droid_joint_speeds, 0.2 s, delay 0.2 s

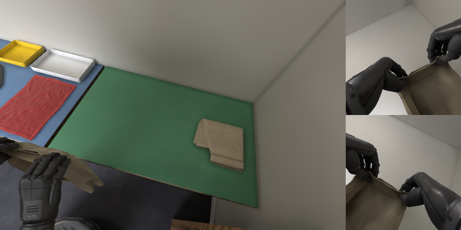R joints 30 44 -29 130 6 -30 50, 493 -112 435, 77 48 -43, 39 18 90, 0, tips 16 43 122, 21 57 125, 3 54 125, -12 51 122, -27 53 109. L joints 39 12 -55 130 -40 -76 53, 470 3 436, 90 -12 -42, -42 0 -91, 1, tips 15 -39 124, 20 -56 126, 4 -54 125, -12 -48 122, -28 -50 109. Torso joints 377. Base. Camera 499 -410 885, 52 15 -84, 44 -89 11

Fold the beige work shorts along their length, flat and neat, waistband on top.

[-0.40, -0.12, -0.11, -0.36, -0.21, 0.33, -0.05, 1.00, 0.000, 0.000, 0.000, 0.000, 0.000, 0.000, 0.000, 0.000, 0.000, 0.000, 0.000, 0.000, 0.000, 0.000, 0.000, -0.42, 0.17, -0.10, -0.35, -0.24, 0.32, 0.55, 1.00, 0.000, 0.000, 0.000, 0.000, 0.000, 0.000, 0.000, 0.000, 0.000, 0.000, 0.000, 0.000, 0.000, 0.000, 0.000, 0.001, 0.000, 0.000, 0.00]
